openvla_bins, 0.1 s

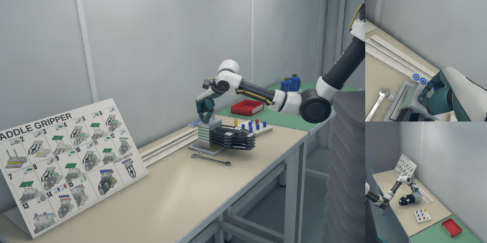R 93 -8 1271, 7 94 32, -71 -18 68, 0, tips 21 39 123, 16 59 125, 7 46 63, -10 43 55, -22 41 51. Base. Camera 1394, -7 -94 -33

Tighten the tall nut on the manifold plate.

128 128 128 128 134 129 0 128 128 128 128 128 128 128 128 128 128 128 128 128 128 128 128 128 128
